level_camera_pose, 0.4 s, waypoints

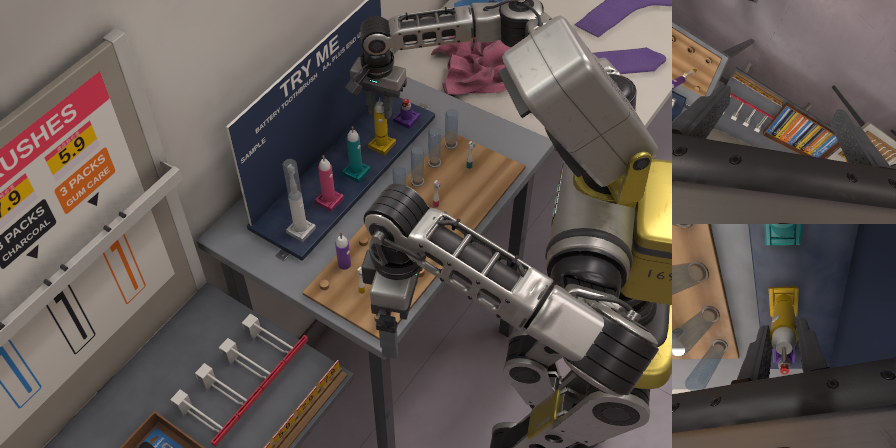R -12 1386 1446, 0 100 0, -91 0 42, 27. L 6 1037 683, 0 100 0, -27 0 -96, 110. Base. Camera 1514, -6 77 63, 100 8 0
R497847611500600500409500542027 L501759421500600500473500404110 B500500500

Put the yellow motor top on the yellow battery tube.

R497847611500600500452500588037
